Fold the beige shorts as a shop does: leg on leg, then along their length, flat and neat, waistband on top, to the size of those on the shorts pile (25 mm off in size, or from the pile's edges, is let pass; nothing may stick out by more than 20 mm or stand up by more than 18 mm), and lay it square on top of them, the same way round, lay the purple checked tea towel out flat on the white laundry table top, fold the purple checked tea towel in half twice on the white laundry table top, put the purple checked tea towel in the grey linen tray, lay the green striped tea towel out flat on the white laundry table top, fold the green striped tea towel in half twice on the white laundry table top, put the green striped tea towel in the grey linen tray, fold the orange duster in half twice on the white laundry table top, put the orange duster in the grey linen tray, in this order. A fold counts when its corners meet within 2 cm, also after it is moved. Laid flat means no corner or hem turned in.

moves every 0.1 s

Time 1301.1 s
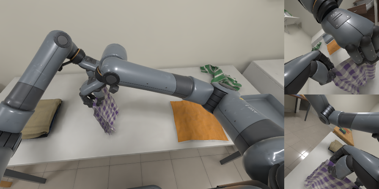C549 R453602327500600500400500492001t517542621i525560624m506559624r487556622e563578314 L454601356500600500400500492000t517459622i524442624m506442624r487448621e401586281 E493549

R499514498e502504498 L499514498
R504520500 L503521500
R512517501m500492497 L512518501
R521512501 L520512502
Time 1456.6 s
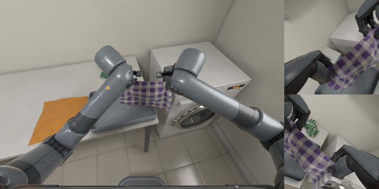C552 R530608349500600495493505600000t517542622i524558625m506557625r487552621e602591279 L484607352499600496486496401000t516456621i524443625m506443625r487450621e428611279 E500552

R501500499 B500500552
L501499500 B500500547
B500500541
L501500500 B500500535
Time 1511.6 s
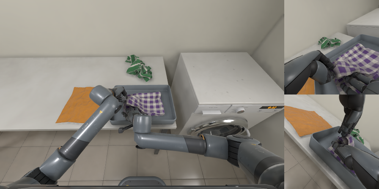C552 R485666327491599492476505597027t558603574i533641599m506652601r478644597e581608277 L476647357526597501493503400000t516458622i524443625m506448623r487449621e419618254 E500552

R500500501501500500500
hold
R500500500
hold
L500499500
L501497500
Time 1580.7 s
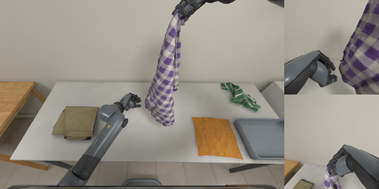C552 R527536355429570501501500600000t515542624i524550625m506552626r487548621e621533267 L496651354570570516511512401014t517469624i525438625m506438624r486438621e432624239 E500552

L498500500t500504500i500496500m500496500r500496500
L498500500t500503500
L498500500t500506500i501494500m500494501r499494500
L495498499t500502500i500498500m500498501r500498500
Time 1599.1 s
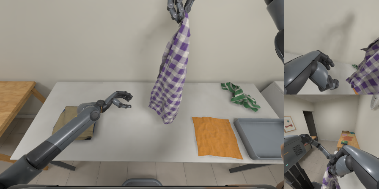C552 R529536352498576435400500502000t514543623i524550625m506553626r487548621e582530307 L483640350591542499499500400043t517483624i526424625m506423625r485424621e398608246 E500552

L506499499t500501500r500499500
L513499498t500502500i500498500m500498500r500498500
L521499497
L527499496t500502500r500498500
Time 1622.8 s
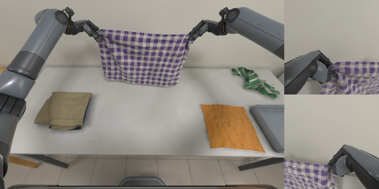C552 R562581408430571510508494599000t515542624i524551625m506552626r487548621e609547290 L448580410570571508505506400000t517456622i524443625m506444624r487450621e402574295 E500552

hold
hold
R500501500
hold
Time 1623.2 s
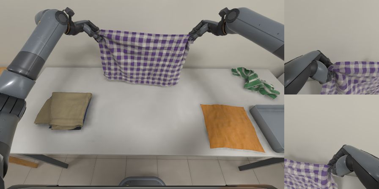C552 R562581408430570510508494599000t515542624i524551625m506552626r487548621e609547290 L448580410570571508505506400000t517456622i524443625m506444624r487450621e402574296 E500552

hold
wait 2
L499500500
hold
L500500500
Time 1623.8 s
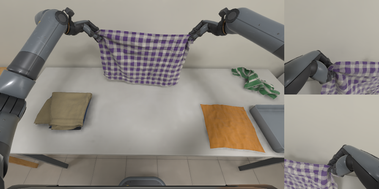C552 R562581408430570510508494599000t515542624i524551625m506552626r487548621e609547290 L447580410570571508505506400000t517456622i524443625m506444624r487450621e402574296 E500552

hold
hold
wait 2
R501504497 L499504496
R502510493 L498510492
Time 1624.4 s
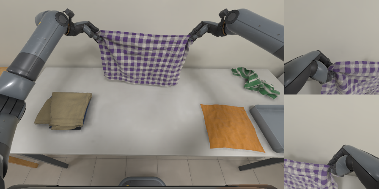C552 R562582408430570510508494599000t515542624i524551625m506552626r487548621e609547289 L447581409570571508505506400000t517456622i524443625m506444624r487450621e402574295 E500552

R503516488500499500500 L497515488
R503518484 L497518485
R502519482501499499500 L498518482501501501500
R501519482502499498500 L499518481502502501500
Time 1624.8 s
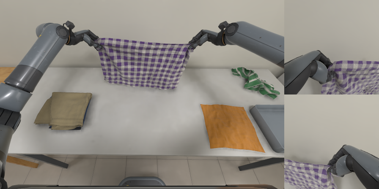C552 R563591401430571510507493600000t515542624i524551625m506552626r487548621e613549284 L446590402570571508504507400000t517456622i524443625m506444624r487450621e398580289 E500552

R500518481502498498500 L500518481503502502500
R499517480503498498500 L500517480503502502500
R500517479503498497500 L500517480503502502500
R500517479503498497500 L500517479503502502500
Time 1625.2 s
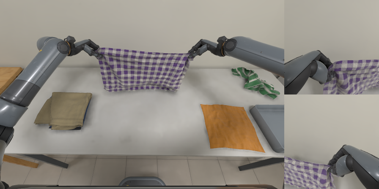C552 R563598392433573511503488599000t515542624i524551625m506552626r487548621e618550278 L446597394568573509501512401000t517456622i524443625m506444624r487450621e394585280 E500552

R500517479503498498500 L500516479503502503500
R499517478502498498500 L500516479503502503500
R499516479503499498500e506494488 L500516479503502502500
R499516480503499497500e505492489 L500517479503502502500
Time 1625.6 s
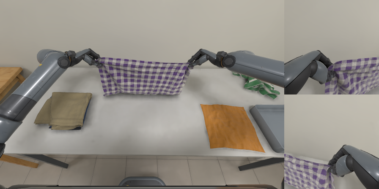C552 R563606383435575513501483599000t514542624i524551625m506552626r487548621e621548271 L446605384565575511498517401000t517456622i524443625m506444624r487450621e390589270 E500552

R500516480503498497500e504493490 L500517479503502503500
R500517480503498497500e505496490 L500517479503502503500
R500517480503499498500e505502487 L500517480503502502500e497503488
R499518479503499498500e507514483 L501516480503502502500e495503479
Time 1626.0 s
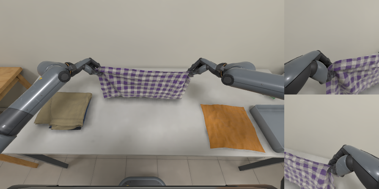C552 R564613374438577515498479598000t514543624i524551625m506552626r487548621e623546266 L446612376562577513494521402000t517456622i524443625m506444624r487450621e387591261 E500552

R498518478504498497500e508525479 L501517479504501502500e497502487
R497517477504498497500e507529477 L500517478504501503500e496504477
R498517479504498498500e505530475 L500517478503502503500
R499517479504498498500e503526477 L500517479503502502500
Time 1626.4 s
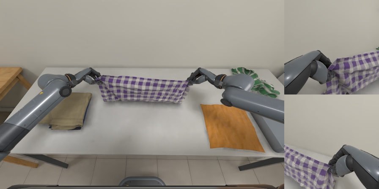C552 R563621365441579518494473596000t514543623i524551625m506552626r487548621e626558257 L446620366559579517491527404000t517456622i524443625m506444624r487450621e385593251 E500552

R499517479503498497500 L500517479503502502500
R500517479503499497500 L500517479503502503500
R500518479504499498500 L500516479504502503500
R499518479504498498500 L501516479504502503500
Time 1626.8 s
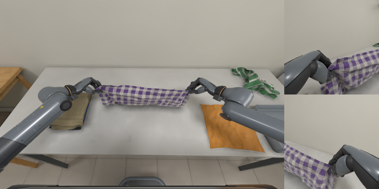C552 R563628356444580521491469595000t514543623i524551625m506552626r487548621e626568246 L446627357556580520488532406000t517456622i524443625m506444624r487450621e385594242 E500552

R499517479504498497500 L500517479504502503500
R499517479505498496500 L500517479505502503500
R499517479506498496500 L500517479505502503500
R499517479506498496500 L501517479505502503500
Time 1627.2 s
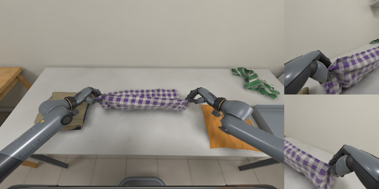C552 R563636346448581526487462591000t514543623i524550625m506552626r487548621e624577236 L446635348553581524484538409000t517456622i524443625m506444624r487450621e385594232 E500552

R500517479505498497500 L501517479506502504500
R500518479505497497500 L501518479506503504500
R499517479506497496500 L501517479505503503500
R499517479506498496500 L500517479505502503500
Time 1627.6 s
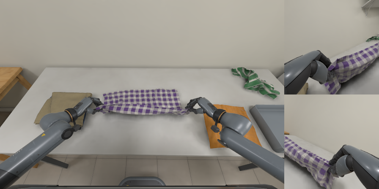C552 R562643337452582531481455587000t514543623i524550625m506552626r487548621e621583226 L446642339550582530478545413000t517456622i524443625m506444624r487450621e385593224 E500552

R499517479506498496500 L500517479506502504500
R499517479506498497500 L500517479506503504500
R500517479505498497500 L500517478506503504500
R500517479505497496500 L500517478506503504500
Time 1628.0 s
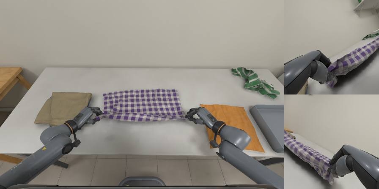C552 R562650329455581536477450583000t514543623i524550625m506552626r487548621e616587216 L445649331546581535473551418000t517456622i524443625m506444624r487450621e385590218 E500552

R499516479507497496500 L501516478506503503500
R499516478508497496500 L501516478507503504500
R500516478508497495500 L500516478508503504500
R500516477509497495500 L500516478509504504500
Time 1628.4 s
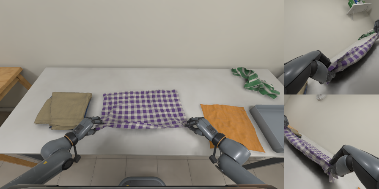C552 R562657320459580544469442576000t515543623i524550625m506552626r487548621e611590208 L445656321543580542467558425000t517456622i524443625m506444624r487450621e384587214 E500552

R499516477509497496500 L500516478509504505500
R499516478508496496500 L500516478508503505500
R500514481507496496500 L501514480507503503500
R500512483506497496500 L501511483507503503500
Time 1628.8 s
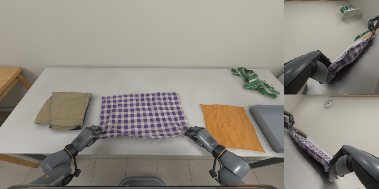C552 R562664310462576552460435565000t514543623i524550625m506552626r487548621e607591202 L445663311540576551459565436000t517456622i524443625m506444624r487450621e384586212 E500552

R500509487505498497500 L500509487505502503500
R500506491504499499500 L500507491503502502500
R500503495 L500503496
R500501499
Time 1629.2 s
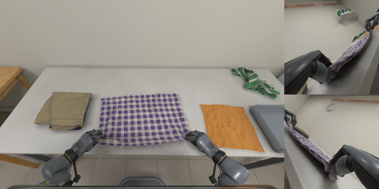C552 R562666306462574555458433562000t514543623i524550625m506552626r487548621e605592200 L445665308539575554456566440000t517456622i524443625m506444624r487450621e385586211 E500552

L500500500
hold
R500500500500500499500
hold
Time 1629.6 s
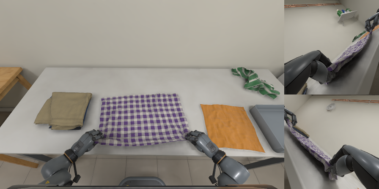C552 R562666306463575555458433562000t514543623i524550625m506552626r487548621e605592200 L445666308539575554456566440000t517456622i524443625m506444624r487450621e385586211 E500552

hold
R500500499500501500500 L500500500
R500501498500503500500 L500501499501500500500
R500502496500506500500 L500502499
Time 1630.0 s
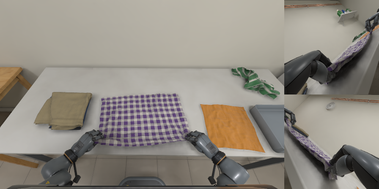C552 R562667306465575557460433563000t514543623i524550625m506552626r487548621e603593198 L445666308539574554456567440000t517456622i524443625m506444624r487450621e385586211 E500552

R500502494500508500500 L499502499
R499502494500508500500 L499502499500499500500
R499503494500508500500 L499503498
R500503494500508500500 L500503498
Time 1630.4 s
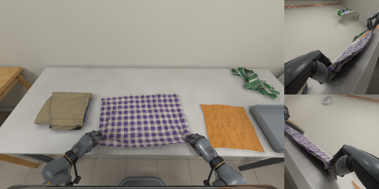C552 R562668303472575560468433568000t515543623i524550625m506552626r487548621e595595191 L445667307539574554456567440000t517456622i524443625m506444624r487450621e385587211 E500552

R500503494500508500500 L500503499
R500502495500508499500 L499502499
R500502495500508499500 L499502499
R499502495500508500500 L500502499
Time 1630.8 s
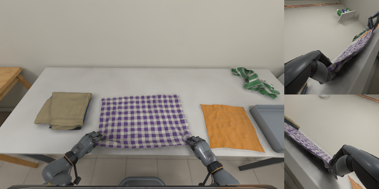C552 R562669301480575563476434571000t515543623i524551625m506552626r487548621e585596185 L445668307539574554456567440000t517456622i524443625m506444624r487450621e385587211 E500552

R500502495500507500500 L500502499500500499500
R500502496500505500500
R500501498501503500500 L500501499
hold
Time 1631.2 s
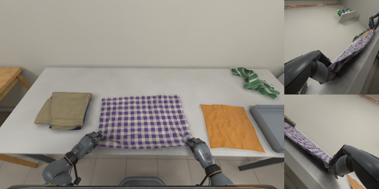C552 R562669300484574565481433572000t515543623i524551625m506552626r487548621e578597182 L445669307539574555457567440000t517456622i524443625m506444624r487450621e386587211 E500552

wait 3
Rt506527487i499483492m500489494 Lt503480490i499516493m500507497r500499500
Rt504518493i499489495m500493496r500502500 Lt502489496i499510496m500504499r500497500
R499499500t503500499i500502499m500502498r499507500 L501499500t500505500i500500499m500497500r499490500
R499499500499500501500t502498500m500500498r500505500 L501498501t500509502i500498500m500497501r499493500
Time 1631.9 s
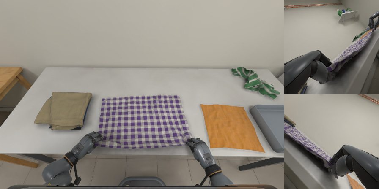C552 R562669300484574565481433572000t515543623i524551625m506552626r487548621e578597182 L445669306539574554457567440000t517456622i524443625m506444624r487448621e386587211 E500552

Rt502491500i501507499m500506498r499507500 Lt500516502i501492500m500491501r499490500
R500499499t502494501i500503500m500502499r500503500 L500499500t500510502i500495501m500496501r500497500
Rt502490500i501508499m500508499r499508500 Lt500509501i501493500m500493500r499493500
Rt500489500i501510500m500510500r499508500 L500499500500500501500i500495500r499494500
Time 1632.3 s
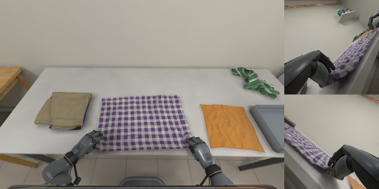C552 R562669300483575564482434573006t517535624i524558625m506558624r487556621e578597182 L445668307539574554457567440016t517470624i525437625m506437625r486438621e385587211 E500552

Rt500491500r499508500
Rt499495500m500505501r499507500 Li500498500r500498500
hold
hold
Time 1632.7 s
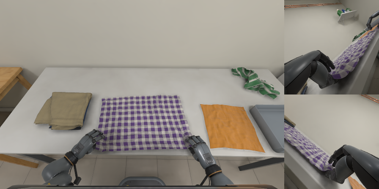C552 R562669300483575564482434572023t517527624i525567624m506566624r486565621e578597182 L445668307539575554456567440022t517472624i525433625m506434625r486433621e386587211 E500552

R502500497 L497500497
R504500494m500501500 L493500494t500501500m500499500r500499500
R507500491 L489500490
R509500489501500500500r500501500 L486500487500501500500i500499500
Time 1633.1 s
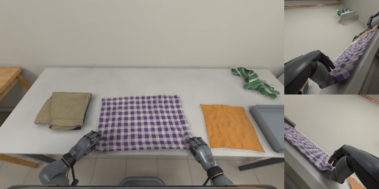C552 R564669297483575564482434573023t517527624i525567624m506567625r486567621e579595181 L442668304538575554456567440023t517473624i525433625m506433625r486433621e384585210 E500552

R510500488 L485500487
R511500488 L485500487500500499500
R511499489 L486500487
R511499489500501500500t500499500i500501500m500501500r500501500 L486500487t500501500i500499500m500499500r500499500
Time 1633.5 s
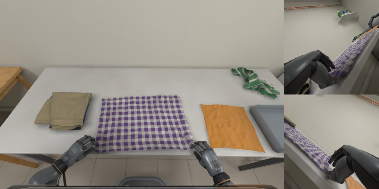C552 R568669292483574565482433572024t517527624i525567624m506567625r486568621e581591179 L435668298539574554457567440024t517473624i525433625m506433625r486433621e382579210 E500552

R511499490 L485500487
R511498490t500497500i500502500m500502500r500502500 L485499487t500502500i500499500m500498500r500498500
R512496490t500498500 L485496486t500502500i500499500e494485501
R512494491t500497500i500503500m500502500r500502500 L485494485t500502500i500499500
